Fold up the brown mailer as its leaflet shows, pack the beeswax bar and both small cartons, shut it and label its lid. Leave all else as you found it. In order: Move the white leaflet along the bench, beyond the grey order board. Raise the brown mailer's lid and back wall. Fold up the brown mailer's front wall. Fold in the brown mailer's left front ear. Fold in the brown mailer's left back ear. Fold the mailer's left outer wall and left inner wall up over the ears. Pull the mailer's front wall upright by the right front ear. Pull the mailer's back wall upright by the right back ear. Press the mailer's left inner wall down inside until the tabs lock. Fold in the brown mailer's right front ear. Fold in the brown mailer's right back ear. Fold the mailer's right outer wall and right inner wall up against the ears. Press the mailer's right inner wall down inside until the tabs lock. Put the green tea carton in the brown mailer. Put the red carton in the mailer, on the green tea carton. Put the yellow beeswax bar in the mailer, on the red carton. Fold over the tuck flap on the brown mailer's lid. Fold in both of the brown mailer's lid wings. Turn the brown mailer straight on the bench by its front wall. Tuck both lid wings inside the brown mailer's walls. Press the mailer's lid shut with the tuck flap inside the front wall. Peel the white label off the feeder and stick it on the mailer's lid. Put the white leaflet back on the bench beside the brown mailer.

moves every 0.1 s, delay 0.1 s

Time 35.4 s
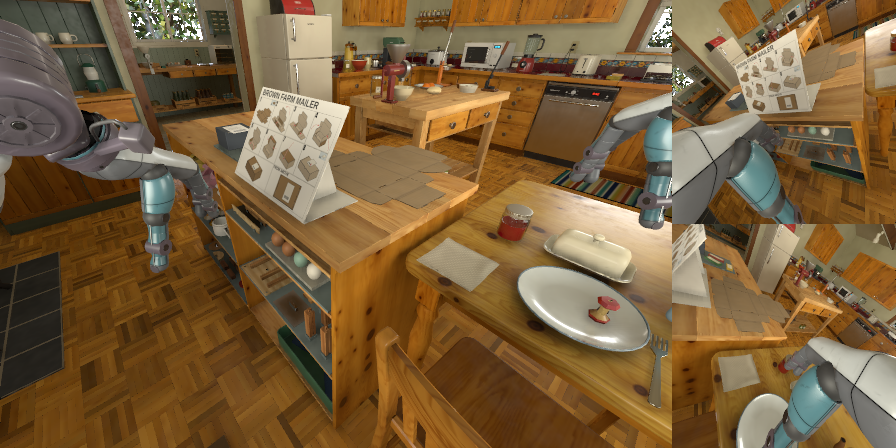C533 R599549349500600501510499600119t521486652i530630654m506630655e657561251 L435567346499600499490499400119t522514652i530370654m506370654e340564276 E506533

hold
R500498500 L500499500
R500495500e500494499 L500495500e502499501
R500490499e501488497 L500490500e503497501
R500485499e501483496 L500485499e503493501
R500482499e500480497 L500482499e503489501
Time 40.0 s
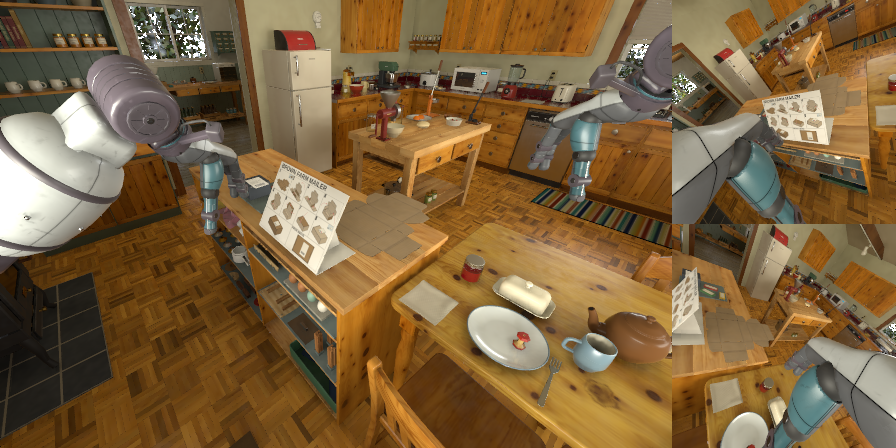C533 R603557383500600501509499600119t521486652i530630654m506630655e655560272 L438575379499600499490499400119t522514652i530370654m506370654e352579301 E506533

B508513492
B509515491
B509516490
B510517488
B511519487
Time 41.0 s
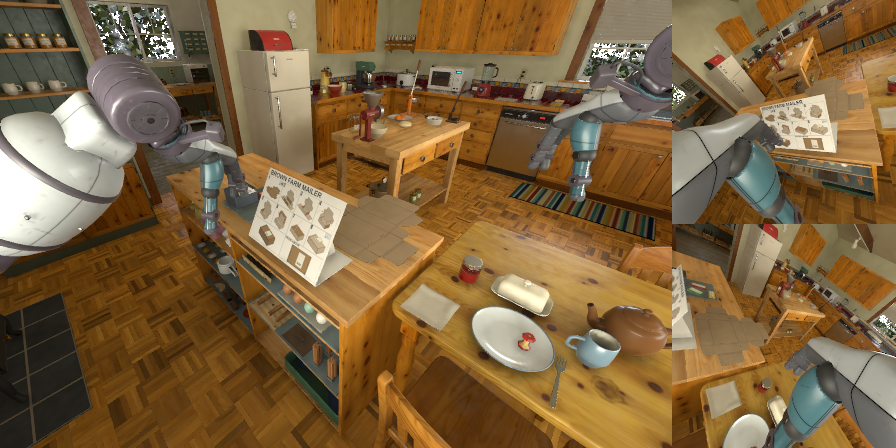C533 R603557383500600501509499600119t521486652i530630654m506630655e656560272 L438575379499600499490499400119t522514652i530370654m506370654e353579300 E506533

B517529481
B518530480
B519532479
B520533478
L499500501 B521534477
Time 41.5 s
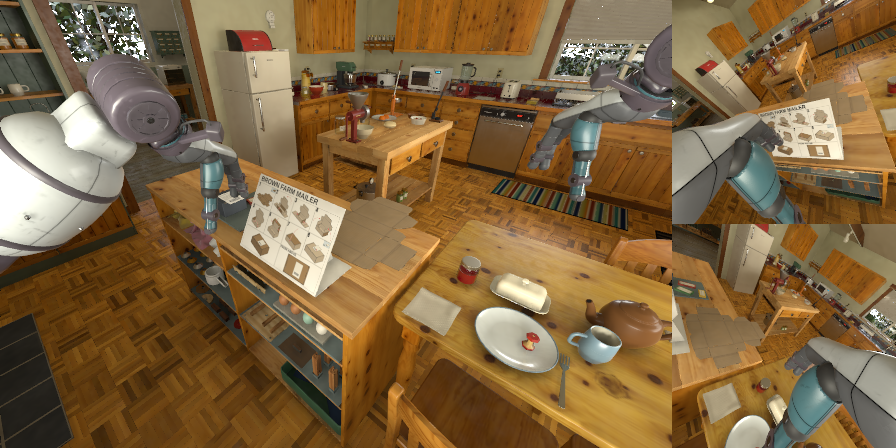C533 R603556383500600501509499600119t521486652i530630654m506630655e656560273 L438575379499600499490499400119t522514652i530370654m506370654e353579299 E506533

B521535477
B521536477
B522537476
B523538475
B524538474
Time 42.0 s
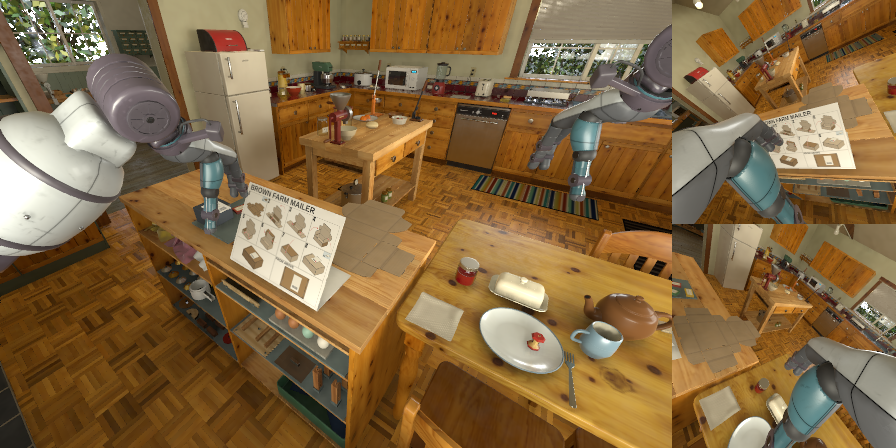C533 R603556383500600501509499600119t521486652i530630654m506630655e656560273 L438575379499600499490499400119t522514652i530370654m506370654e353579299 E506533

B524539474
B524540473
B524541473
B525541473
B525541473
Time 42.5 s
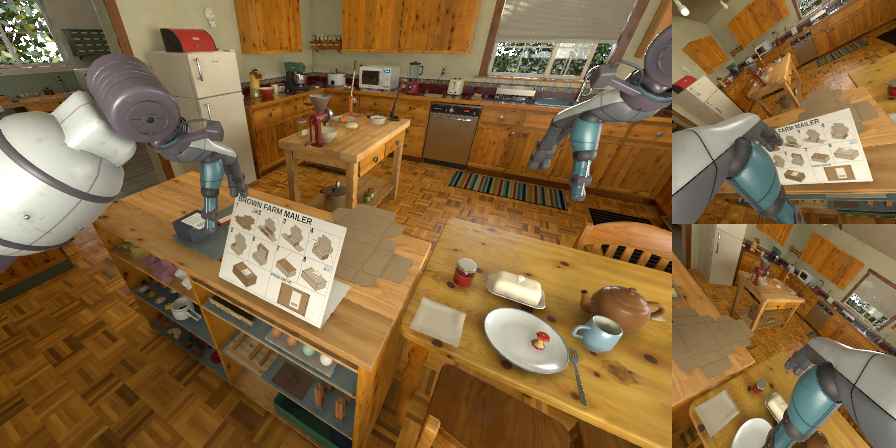C533 R603556383500600501509499600119t521486652i530630654m506630655e656560272 L438575379499600499490499400119t522514652i530370654m506370654e354579299 E506533

B525541473
B526541472
B526542472
B526542472
B525542473
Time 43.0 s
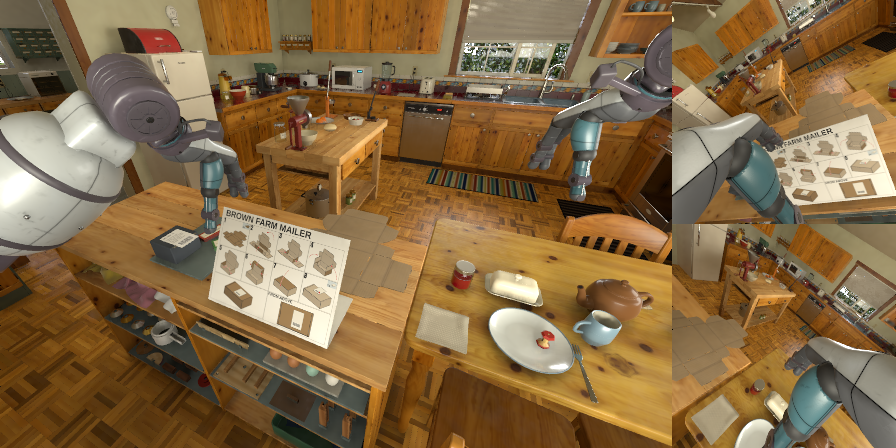C533 R603556383500600501509499600119t521486652i530630654m506630655e655559272 L438575379499600499490499400119t522514652i530370654m506370654e352579301 E506533

B525541473
B525541473
B525541473
B524541473
B524540473
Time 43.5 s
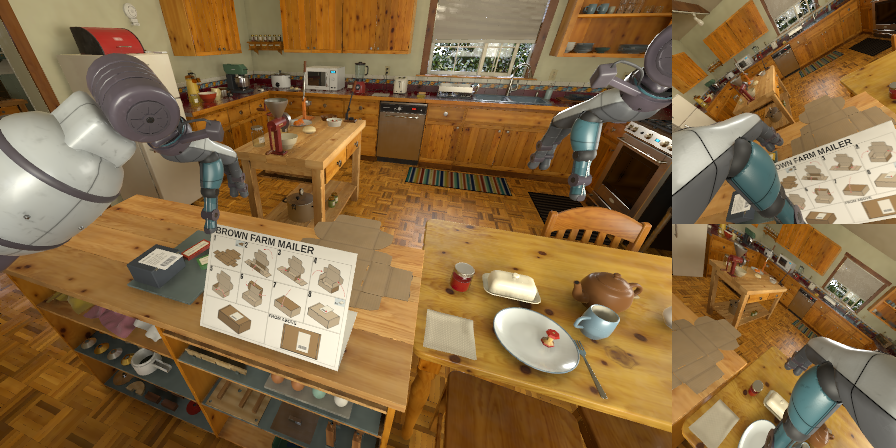C533 R603556383500600501509499600119t521486652i530630654m506630655e656559272 L438575379499600499490499400119t522514652i530370654m506370654e353579299 E506533

B524539474
B524538474
B523538475
B522537476
B522536476
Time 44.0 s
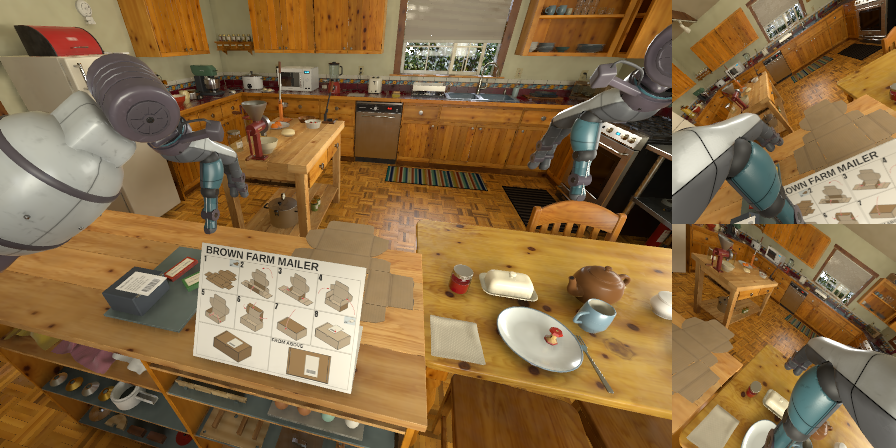C533 R603556383500600501509499600119t521486652i530630654m506630655e656559272 L438575379499600499490499400119t522514652i530370654m506370654e353579299 E506533

B521535477
B520534477
B519533479
B519531479
B518530480
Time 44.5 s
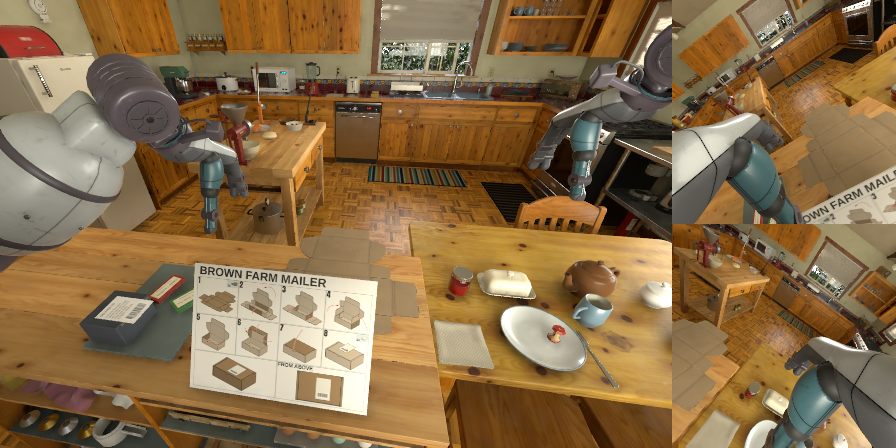C533 R603556383500600501509499600119t521486652i530630654m506630655e656559272 L438575379499600499490499400119t522514652i530370654m506370654e353579299 E506533

B518529481
B517528482
B516526483
B514524484
B513522485
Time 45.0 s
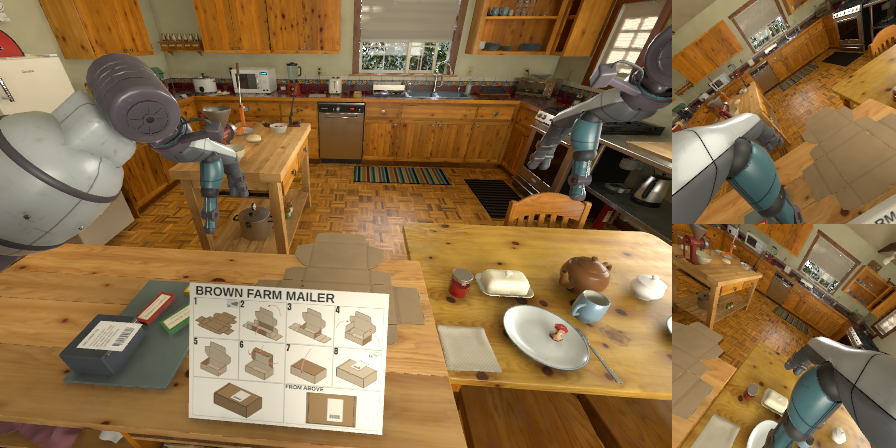C533 R603556383500600501509499600119t521486652i530630654m506630655e656559272 L439575379499600499490499400119t522514652i530370654m506370654e353579299 E506533

B512521486
B512520487
B511518488
B509516490
B508514491
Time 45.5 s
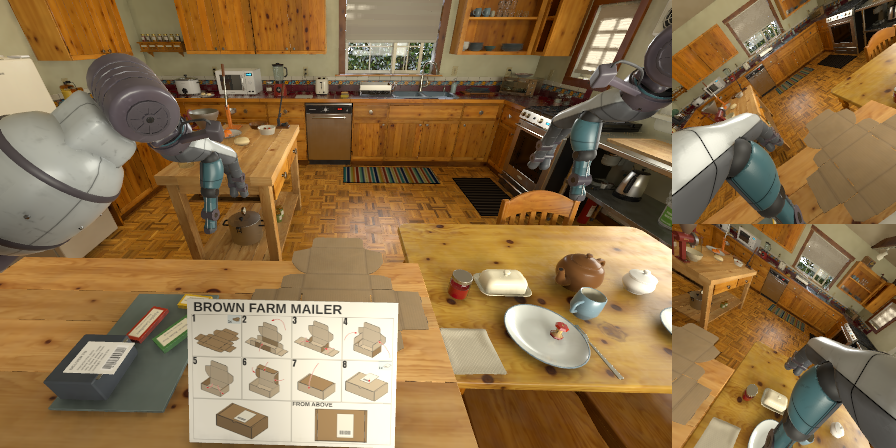C533 R603556383500600501509499600119t521486652i530630654m506630655e656559272 L439575379499600499490499400119t522514652i530370654m506370654e353579300 E506533

B507512492
B506510493
B505508494
B504507496
B503505497
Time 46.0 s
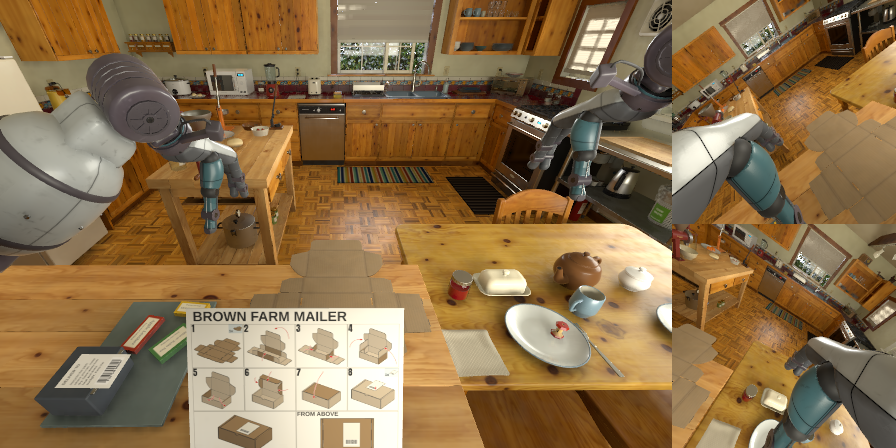C533 R603556383500600501509499600119t521486652i530630654m506630655e655559272 L438575379500600499490499400119t522514652i530370654m506370654e352579301 E506533

hold
hold
hold
hold
hold
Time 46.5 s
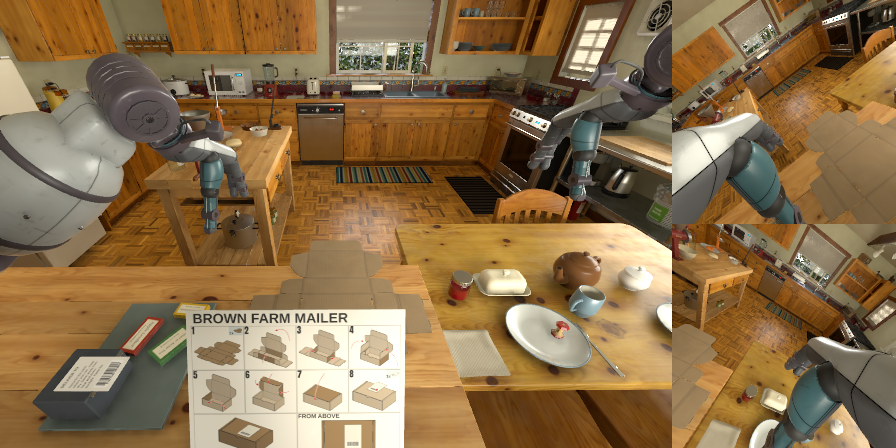C533 R603556383500600501509499600119t521486652i530630654m506630655e655559272 L438575379499600499490499400119t522514652i530370654m506370654e352579302 E506533

hold
E501500
E514507
E539519
E565532
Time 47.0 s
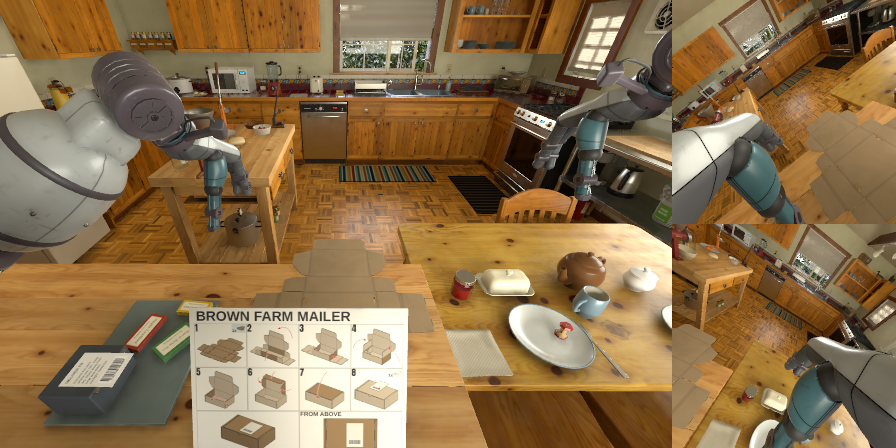C534 R607556380500600501512499599119t521486652i530630654m506630655e656559268 L442575381500600499488499401119t522514652i530370654m506370654e354579305 E507534

E576537
E564531
hold
hold
hold
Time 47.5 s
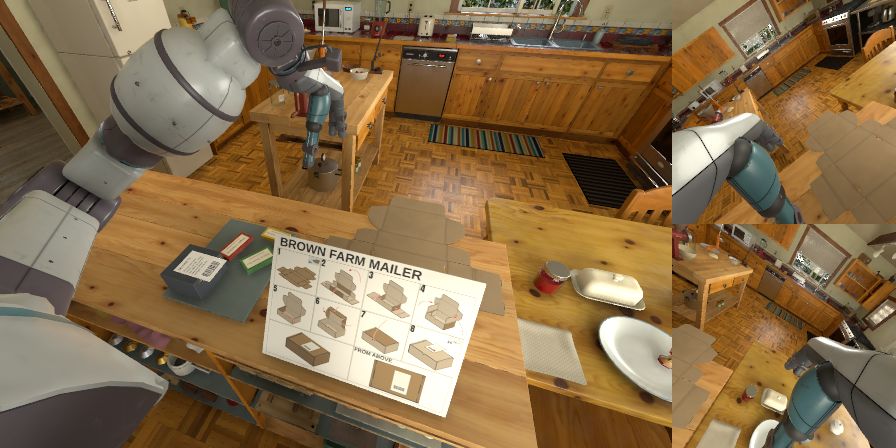C542 R647553340500600501542499591119t521486652i530630654m506630655e660556219 L490572391499600499458499409119t522514652i530370654m506370654e383576346 E525543

hold
hold
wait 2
L504504493495498498500t500497501i500503501m500503500
L509508485490496496500t500494501i500507501m500507500
L511511482487495495500t500491501i500510501m500510500
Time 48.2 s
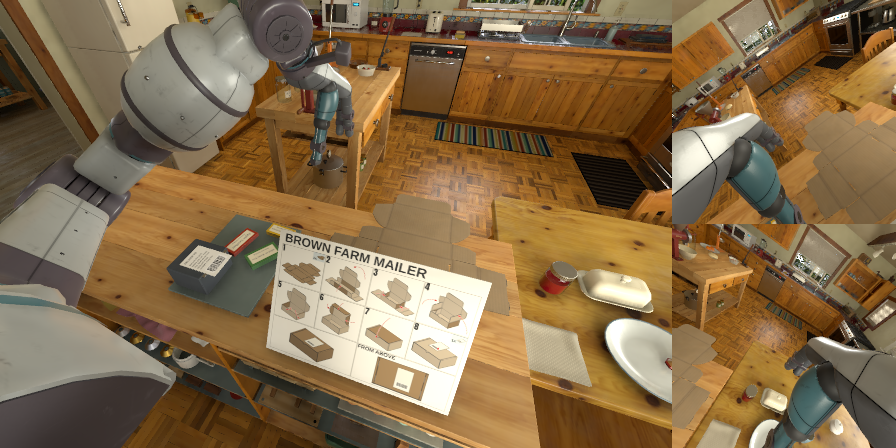C543 R648553339500600501543499590119t521486652i530630654m506630655e660556217 L493572390500600497458497409119t522513652i530371654m506370654e385576347 E526543

L512511482487495495500t500489500i500510500m500511500e502502501
L511511482487495495500t500489500i500509500m500511500e496495499
L510510482487495494500t500489500i500510500m500511500e497499498
L510511482487495494500t500490500i500510500m500511500e500507498
L510513482487495495500t500489500i500510500m500511500
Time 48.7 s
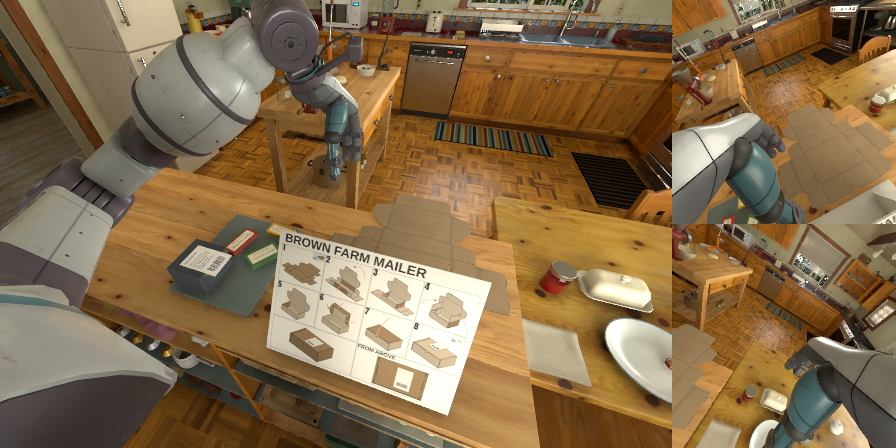C543 R648553339500600501543499590119t521486652i530630654m506630655e660556217 L500578379513595473466479408086t522495653i530389655m506389654e386578348 E526543

L510512482487495495500t500489500i500510500m500511500
L510512482487495494500t500489500i500511500m500511500
L510513482487495494500t500490500i500511500m500511500
L510513482487495495500t500491500i500511500m500511500
L510513482487495495500t500491500i500506500m500505500
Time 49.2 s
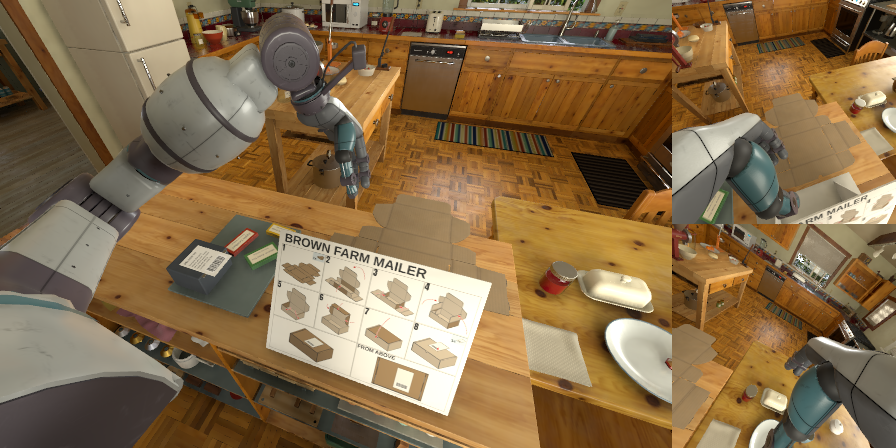C543 R648553339500600501543499590119t521486652i530630654m506630655e659556217 L506585368525585454472461413053t522479653i530406655m506406654e387584345 E526543

L510514482487495495500t500492500i500506500m500505500
L510515482487496494500t500499500m500502500
L510514482487496494500t500491498i500511498m500506499
L510514482487495495500t500499500i500502500m500502500
L509513484488495495500t500497500i500502500m500501500
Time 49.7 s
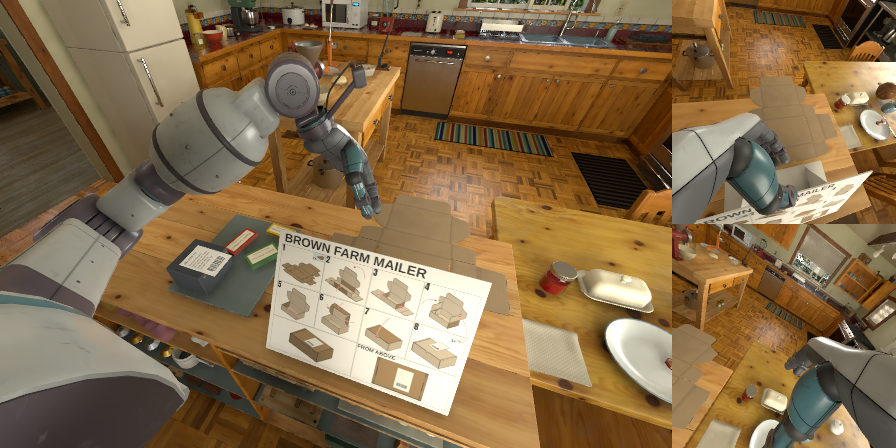C543 R648553339500600501543499590119t521486652i530630654m506630655e659556217 L512591357537569438474444422032t522469652i530418654m506414654e386592342 E526543

L505509490492497497500t500502501i500496501
hold
L500500500
hold
hold
hold
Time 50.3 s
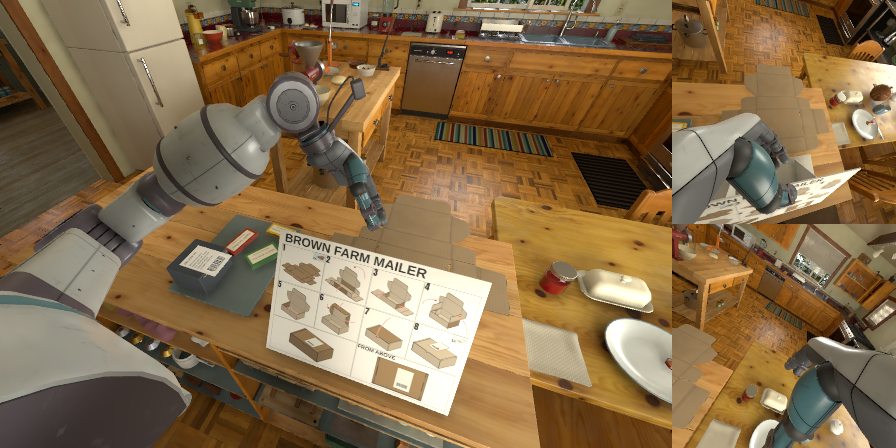C543 R648553339500600501543499590119t521486652i530630654m506630655e659556217 L514594354542562433475438426035t522470653i530415655m506414654e385596339 E526543

L499510494t500496500i500505500m500503500
L497521489t500494500i500506500m500505500
L496527486i500506500
L495525486t500496500i500506500m500505500
L496525487t500496500i500506500m500505500
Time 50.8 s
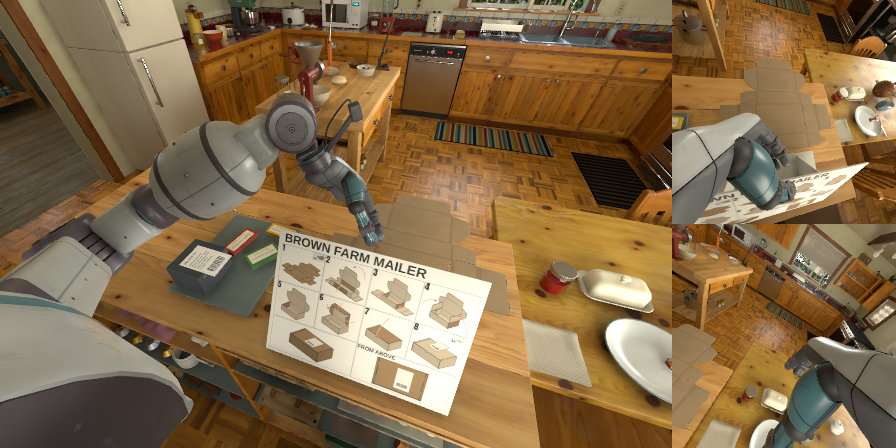C543 R648553339500600501543499590119t521486652i530630654m506630655e659556217 L513602349542562433475438426024t522464653i530421655m506419654e382598335 E526543

L496523488t499496500i500507500m500505500
L498515493t499496500i500507500m500505500
Lt500496500i500507500m500505500
Lt500495500i500507499m500505500
L500500500t500495500i500506499m500505500
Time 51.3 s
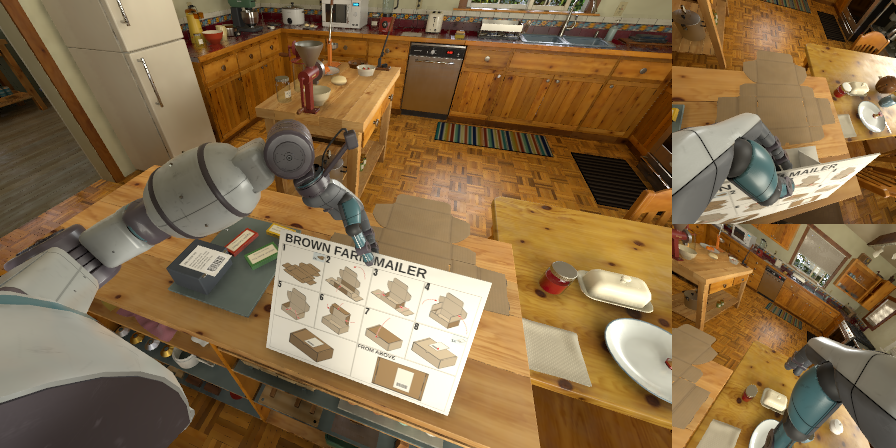C543 R648553339500600501543499590119t521486652i530630654m506630655e660556217 L511610345542562433475438426009t521459653i530431655m506427654e377601331 E526543

Lt500495500i500502500m500505500
Lt500495500m500505500
Lt500499500i500502500m500502500
Lt501490497i500509497m500503498
Lt502479492i499516493m500506496
Lt503471488i499520491m500509495
Li499519491
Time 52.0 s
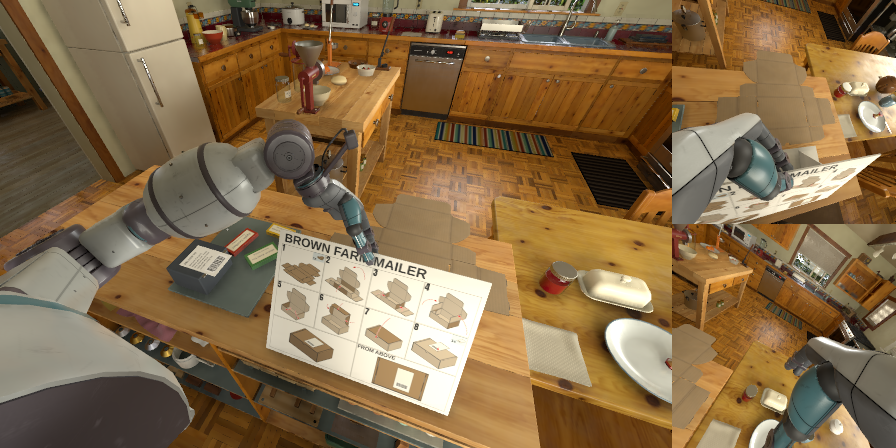C543 R648553339500600501543499590119t521486652i530630654m506630655e659556217 L511610345542562434475438426000t521453653i529435655m506432654e377600330 E526543

Li499520491m501509496
L500497500t503472488
L499485500
L496472502500499500500
L486465508500497500500
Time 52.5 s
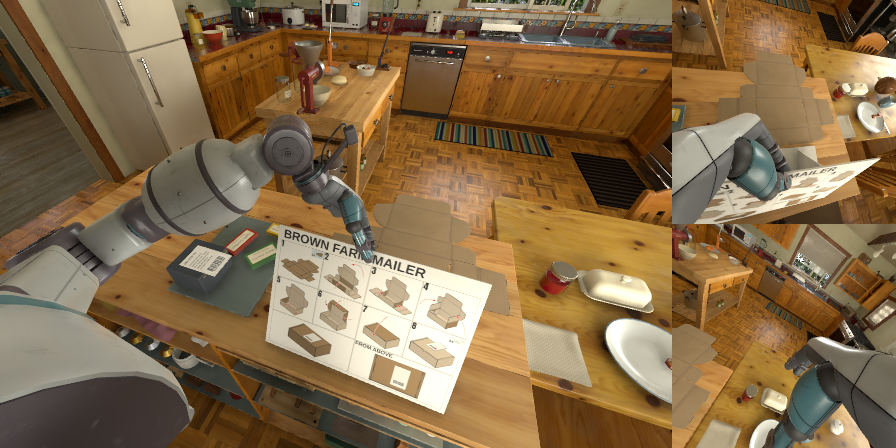C543 R648553339500600501543499590119t521486652i530630654m506630655e659556217 L511606345542562434475438426000t518452653i525436654m506433654e378600331 E526543

L475464515500495500500
L469463519500495500500
L468464520499494500500
L468467520499494500500
L467469520499494500500t507472488
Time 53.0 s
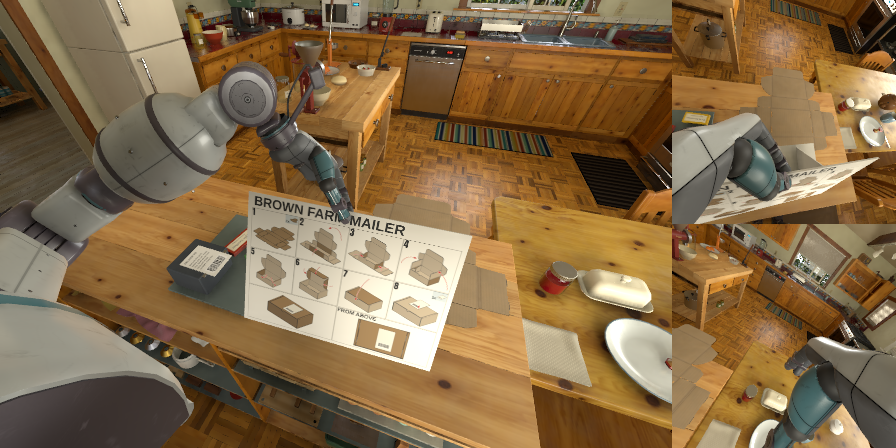C543 R648553339500600501543499590119t521486652i530630654m506630655e660556217 L498588354549562439482438423000t518453653i525436654m506433654e369588331 E526543

L464476522499493500500
L460483523499492500500
L456492524499492500500
L456496524500492500500
L465499519500494500500
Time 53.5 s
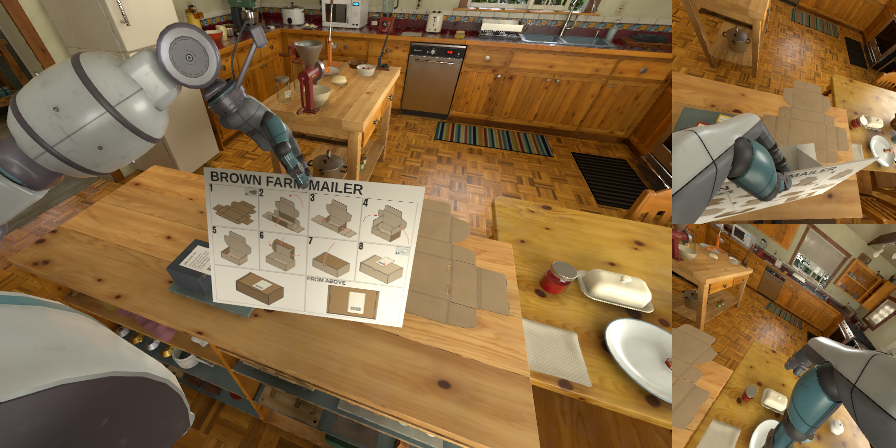C543 R648553339500600501543499590119t521486652i530630654m506630655e659556217 L480578365556562445491438422000t519453653i525436654m506433654e353572321 E526543

L476499513500495500500e482472481
L484500510499496500500e487476486
L485500509499497500500e490480488
L485500509500497500500e493493490
L483499509500497500500e497510493
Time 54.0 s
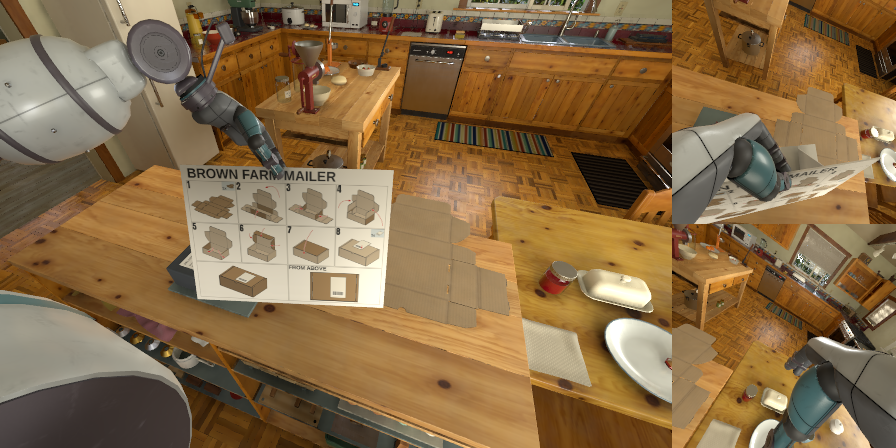C543 R648554339500600501543499590119t521486652i530630654m506630655e659556217 L467579372561561449498438422000t519453653i525436654m506433654e343557310 E526543

L472500514500495501500e500532493
L459500522500492500500e502544490
L452500526499490500500
L450499527499491500500
L451499526499491501500e498514489
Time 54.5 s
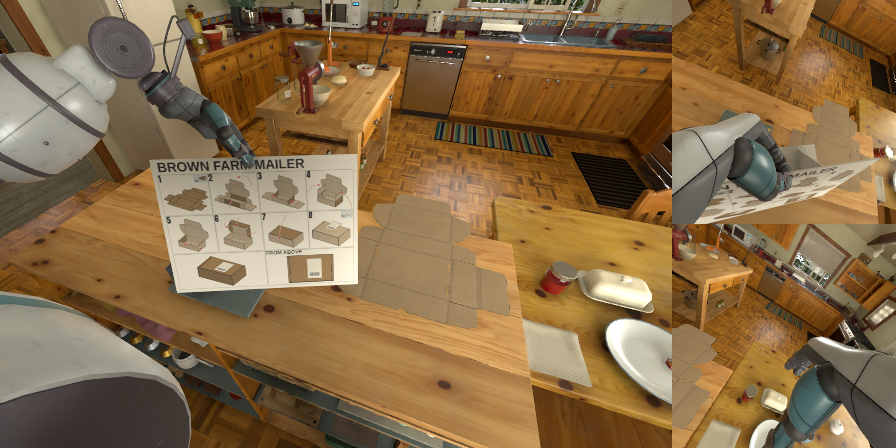C543 R648553338500600501543499590119t521486652i530630654m506630655e659556217 L450578381566561457507438422000t519453653i525436654m506433654e343572305 E526543

L452500526500491501500e497508490
L452499526500491501500t508471488i503520491e498507492
L452500526499490501500e499507494
L451499526500490501500e500506496
L451500525500490501500i498517493e499505495
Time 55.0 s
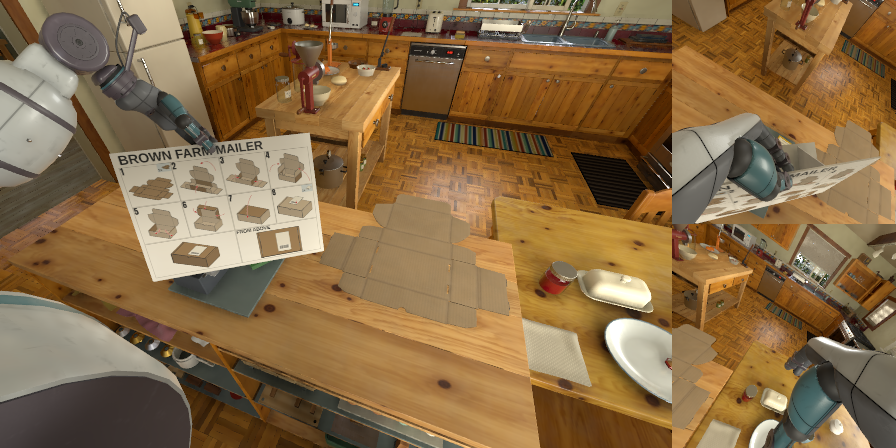C543 R648553339500600501543499590119t521486652i530630654m506630655e659556217 L425578396573561469520438425000t520453653i531437654m506433654e343580300 E526543

L450500523500490500500e499502497
L450499523500490500500
L450499523500489501500
L451499523500489501500
L451499523500490500500
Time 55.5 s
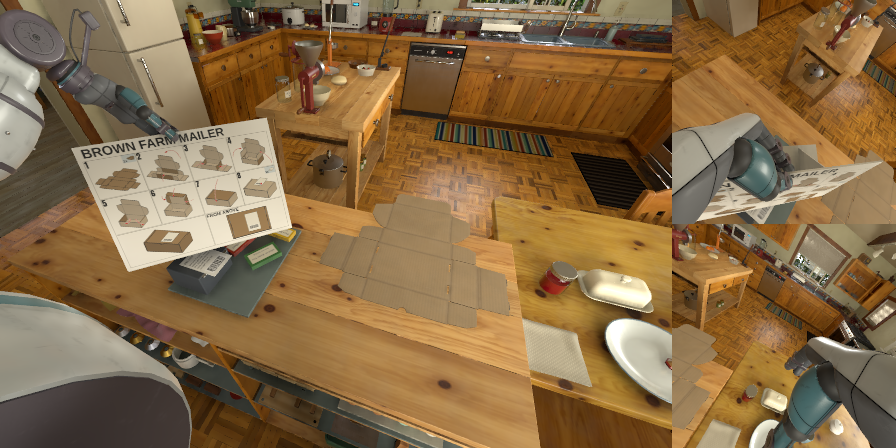C543 R648553339500600501543499590119t521486652i530630654m506630655e660556217 L396578410577562484536438430000t520453653i532437655m506432654e342581298 E526543

L451499523500490500500
L450499523500489501500
L451499523500489501500e498486504
L451499523500489500500t508470488e497482504
L451499523500489500500e500485508
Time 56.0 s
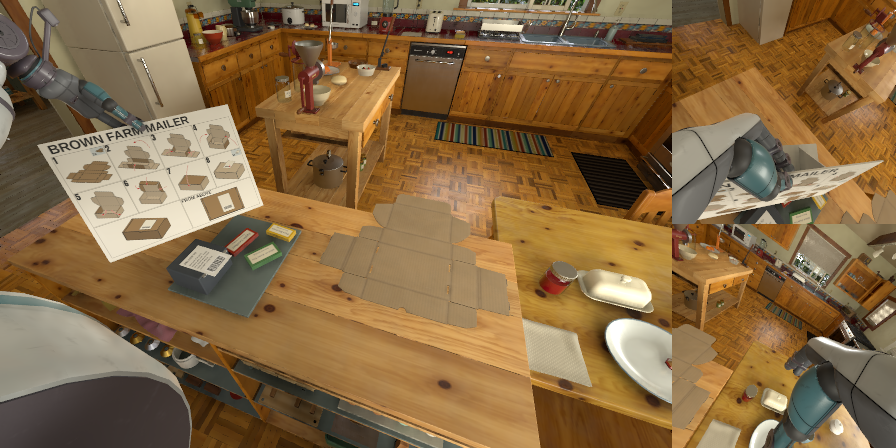C543 R648553339500600501543499590119t521486652i530630654m506630655e660556217 L370579422579562499548438438000t520453653i532437655m506432654e342577300 E526543

L451499523500489501500
L452499523500489501500
L455502522500490501500
L461508519500491500500
L471518514500493500500
